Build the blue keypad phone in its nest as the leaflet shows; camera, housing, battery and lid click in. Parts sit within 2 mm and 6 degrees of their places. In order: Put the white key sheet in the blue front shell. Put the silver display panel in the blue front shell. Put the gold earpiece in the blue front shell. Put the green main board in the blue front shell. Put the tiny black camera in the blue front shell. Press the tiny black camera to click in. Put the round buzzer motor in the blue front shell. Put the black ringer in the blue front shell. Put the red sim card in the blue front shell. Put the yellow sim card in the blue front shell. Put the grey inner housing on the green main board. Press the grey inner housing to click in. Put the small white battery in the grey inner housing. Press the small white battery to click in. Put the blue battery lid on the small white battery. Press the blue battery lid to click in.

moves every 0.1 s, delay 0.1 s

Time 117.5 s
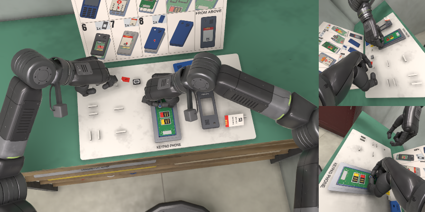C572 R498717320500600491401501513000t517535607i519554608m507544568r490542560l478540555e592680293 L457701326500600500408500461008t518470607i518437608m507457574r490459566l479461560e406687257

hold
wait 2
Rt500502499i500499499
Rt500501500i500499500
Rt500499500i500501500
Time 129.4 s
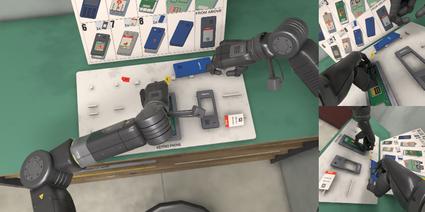C572 R542701338500600500401500512004t517533607i518560608m506544574r490540566l479539560e616674283 L502717322514599504515502401013t518473607i518434609m507456567r490459559l478459554e429697269

Li499499499m500500506r500500504
Lm500500505l501501503
Lr500500502l501501502
Lr500500502
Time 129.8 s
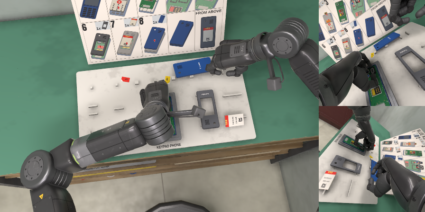C572 R542701338500600500401500512004t517533607i518560608m506544574r490540566l479539560e616674283 L502717322514599504515502401013t518473607i517433608m507457574r490459564l479461559e429697269

hold
Lr500501501
Rt500497500i499504500 L499498499r500501501
Rt500491501i499509500 L499495499
R498498499 L498491499500501500500
R491498500500499500500t500495500 L493486498500504500500
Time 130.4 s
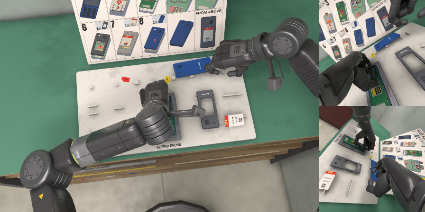C572 R542701338500600500401500512015t517526608i517568608m506544574r490540566l479539560e615674283 L502715322514599504515502401013t518473607i517433608m507457574r490460566l479461559e429696269

R483499500500498500500t500499499 L484482496500507501500
R473499501499497500500 L468479493500513502500
R465499501499497500500 L455478490499519503500
R457498502499496500500 L443478488499524504500
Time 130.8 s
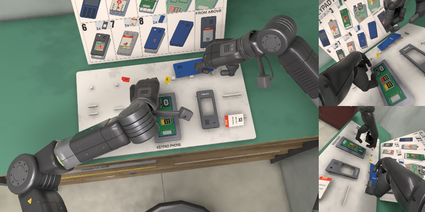C572 R532701339500600499400500509017t517525607i517569608m506544574r490540566l479539560e608674287 L491708319512599501497502400013t518473607i517433608m507457574r490460566l479461559e418692264

R451499502499496500500e461495516 L437480486500527504500
R447500503498495500500e454494516 L434484485500529504500
R445501503498495501500e450496514 L435489485500529504500
R444505503498495501500e445499511 L438494487501528504500
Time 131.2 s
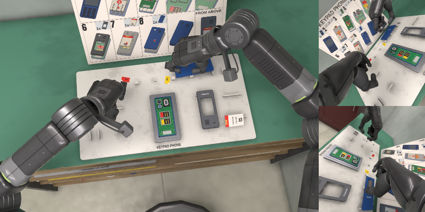C572 R510701340500600495400500502017t517525607i517569608m506544574r490540566l479539560e589672294 L464701313505600498458501409013t518473607i517433608m507457574r490460566l479461559e398689247

R444510503499495500500e443500507 L446497488502524504500
R446515503499495500500e440502503 L459498490502519503500
R450517503499495501500e439503499 L472499493501513502500
R455518503499496501500e440501494 L486498497500507501500
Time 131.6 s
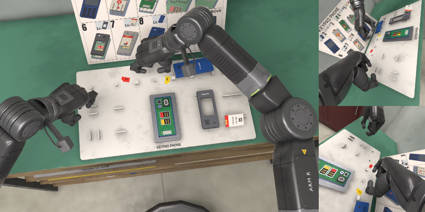C572 R487707341500600493400500494017t517525607i517569608m506544574r490540566l479539560e565672295 L445701310501600500435501424013t518473607i517433608m507457574r490460566l479461559e390687235

R461519502499497500500e440498490
R469518502499498500500e443496485
R477514501500498501500e447496483 L502499499500500501500
R489509500e464498486
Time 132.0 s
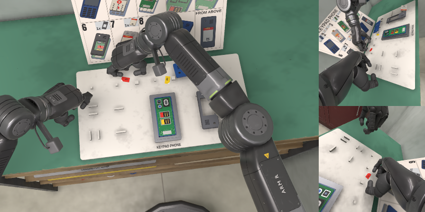C572 R473715342500600491400499490017t517525607i517569608m506544574r490540566l479539560e541671290 L444701309500600500433500426013t518473607i517433608m507457574r490460566l479461559e390687234

R497506498e481500493
Re494500498
hold
hold
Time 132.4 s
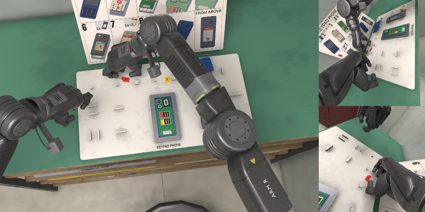C572 R472717342500600491400499490017t517525607i517569608m506544574r490540566l479539560e537671288 L444701309500600500433500426013t518473607i517433608m507457574r490460566l479461559e390687234

hold
R502499498
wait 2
L502498500
hold
L502499499
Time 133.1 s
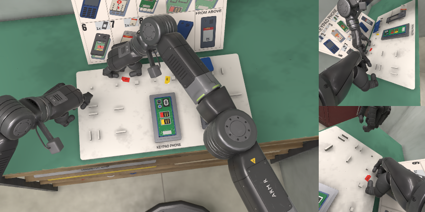C572 R472717342500600491400499490017t517525607i517569608m506544574r490540566l479539560e538671288 L444701310500600500433500426013t518473607i517433608m507457574r490460566l479461559e390687235

hold
hold
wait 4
R502501498
R502504498500499500500e486500494
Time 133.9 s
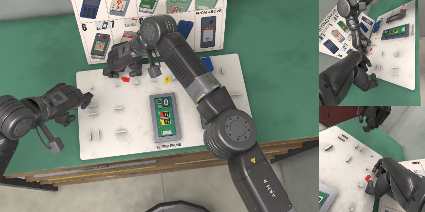C572 R472717342500600491400499490017t517525607i517569608m506544574r490540566l479539560e538671288 L444701309500600500433500426013t518473607i517433608m507457574r490460566l479461559e390687235

R502506498
R501505497
R502504497
R503503497
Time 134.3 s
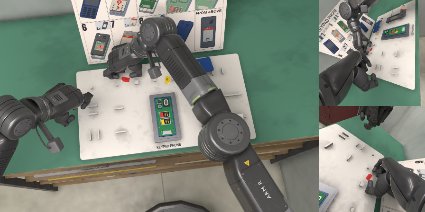C572 R472720343500600491401499489017t517525607i517569608m506544574r490540566l479539560e535672286 L444701309500600500433500426013t518473607i517433608m507457574r490460566l479461559e390687235

hold
hold
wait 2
R502500498
R502501498
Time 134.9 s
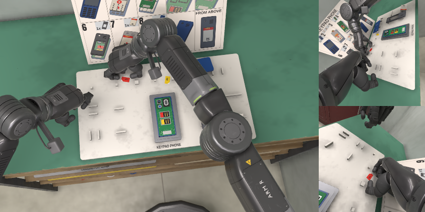C572 R472720343500600491401499489017t517525607i517569608m506544574r490540566l479539560e535672287 L444701309500600500433500426013t518473607i517433608m507457574r490460566l479461559e390687235

R502501498
R502501497
hold
hold
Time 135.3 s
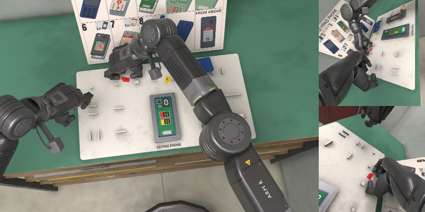C572 R472721343500600491401499489017t517525607i517569608m506544574r490540566l479539560e535673287 L444701309500600500433500426013t518473607i517433608m507457574r490460566l479461559e390687235

R502499498
hold
Rt500499500
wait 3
R502500498
Ri499500499
hold
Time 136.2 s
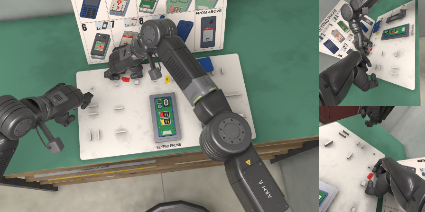C572 R472721343500600491401499489017t517524606i517569608m506544574r490540566l479539560e535673287 L444701309500600500433500426013t518473607i517433608m507457574r490460566l479461559e390687235

hold
hold
R501500496500500498500i500500501
R502501496t499500501e502501501
R502500496500500498500e504502501
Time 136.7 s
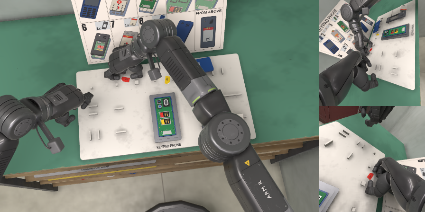C572 R472722342502600491401501490017t517524606i517569607m506544574r490540566l479539560e535672287 L444701309500600500433500426013t518473607i517433608m507457574r490460566l479461559e390687235

Re503502500
hold
R502501497
Rt501500500
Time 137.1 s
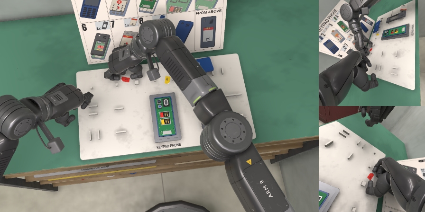C572 R472721342503600491401502490017t516525607i517569607m506544574r490540566l479539560e536673287 L444701309500600500433500426013t518473607i517433608m507457574r490460566l479461559e390687235

hold
Rt501503500i500498501
Rt501505500i501495501
R502500497
Ri501495500
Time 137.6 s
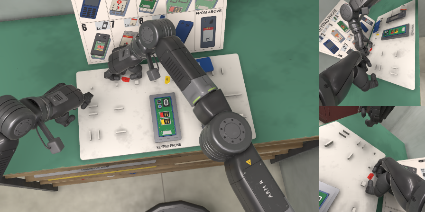C572 R472721342502600491401502490012t518528607i517567608m506544574r490540566l479539560e535673287 L444701309500600500433500426013t518473607i517433608m507457574r490460566l479461559e390687235

Ri500495500
Rt500499500i500498500
R503500498t500499499i500498499m500500499r500500499l500500499
Rm500500497r500500497l500500498
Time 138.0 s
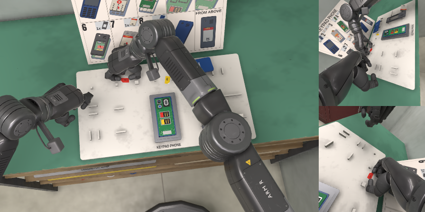C572 R472721342503600491401502490010t518529607i518565608m506544574r490540566l479539560e535673287 L444701309500600500433500426013t518473607i517433608m507457574r490460566l479461559e390687235

Rt500501499i501497499l501500497
Ri500497500m500500497r500500497
Rm500500497r500501498l500501498
Rr500501498
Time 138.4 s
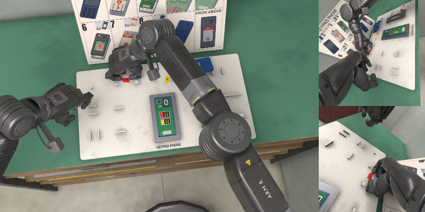C572 R472721342503600491401502490011t518529606i518564608m506544571r490540562l479539557e535673287 L444701309500600500433500426013t518473607i517433608m507457574r490460566l479461559e390687235

Rm500500498l500501499
R502499498
R502498498
R502497498e505501502
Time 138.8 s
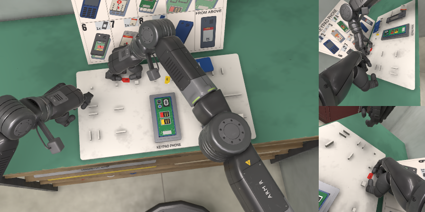C572 R472721342503600491401502490011t518529606i518564608m506544568r490541561l479540555e535672286 L444701309500600500433500426013t518473607i517433608m507457574r490460566l479461559e390687235

R501494497e506499503
R502491498e505497501
R502488497501502500500e513498505
R503488496501505500500e528501511
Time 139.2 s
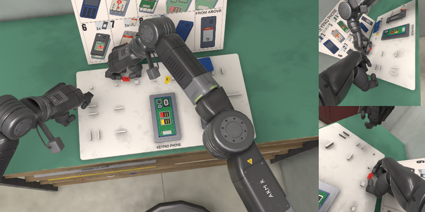C572 R472719342503600491400502491010t518529606i517564608m506544568r490541561l479540555e539672288 L444701309500600500433500426013t518473607i517433608m507457574r490460566l479461559e390687235

R506488494500511501500
R508491492500515500500
R509491491500520500500
R509491489500525501500
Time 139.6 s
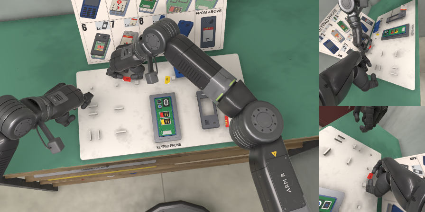C572 R475715340502600492401503511010t518529606i517564608m506544568r490541561l479540555e557672294 L444701310500600500433500426013t518473607i517433608m507457574r490460566l479461559e390687235

R511494488500529501500
R512497486500532501500
R513499485500535501500
R514499485499537501500
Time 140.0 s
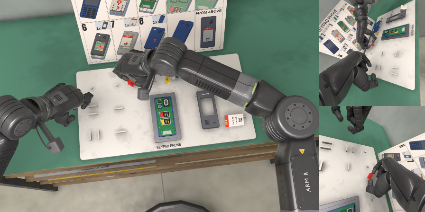C572 R479714335497600493415501553010t518529606i517564608m506544568r490541561l479540555e574666295 L444701309500600500433500426013t518473607i517433608m507457574r490460566l479461559e390687235

R514498485499539500500
R514498484499541500500
R515499484500542500500
R516499484500543500500i501496498
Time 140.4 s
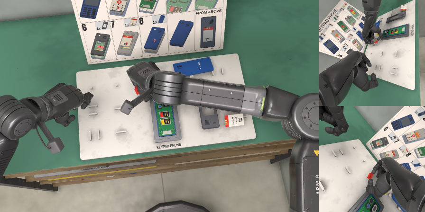C572 R485714329493600495458501591010t518529606i518564608m506544568r490541561l479540555e577658294 L444701309500600500433500426013t518473607i517433608m507457574r490460566l479461559e390687235

R516499483500544500500
R516499483500545499500e475488498
R516500483499545499500e472491498
R515499483499544499500e470491497
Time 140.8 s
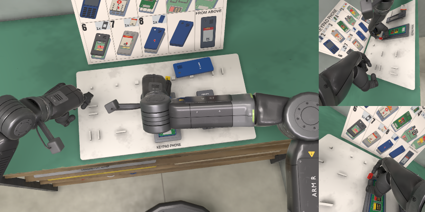C572 R491714323491600501519501598010t518529607i518564608m506544568r490541561l479540555e570654293 L444701309500600500433500426013t518473607i517433608m507457574r490460566l479461559e390687235

R514499483499542499500e472495497
R514498485499540499500e474498497
R514499485499538499500e477496496
R513500485499536499500e477487493
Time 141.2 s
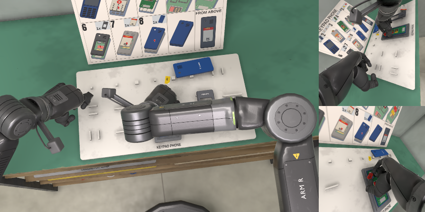C572 R497714317493600505569501572010t518529607i518564608m506544568r490541561l479540555e560652292 L444701309500600500433500426013t518473607i517433608m507457574r490460566l479461559e390687235

R511499487499532499500e479485492
R509498488499529499500e485494495
R508498490499524500500e491506500
R508500492499520500500
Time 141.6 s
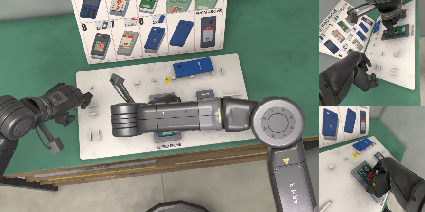C572 R501714313496600507593501538010t518529607i518564608m506544568r490541561l479540555e555649290 L444701309500600500433500426013t518473607i517433608m507457574r490460566l479461559e390687235

R506500495499514500500
R504502495500509500500
R502502496500505500500
R501503498
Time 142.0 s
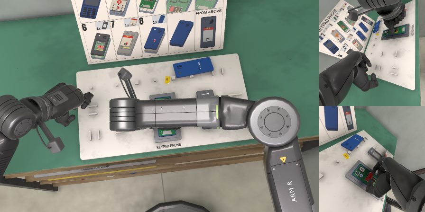C572 R503714311497600507597501523010t518529607i518564608m506544568r490541561l479540555e554651291 L444701309500600500433500426013t518473607i517433608m507457574r490460566l479461559e390687235

hold
hold
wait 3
R502499499
R503499500
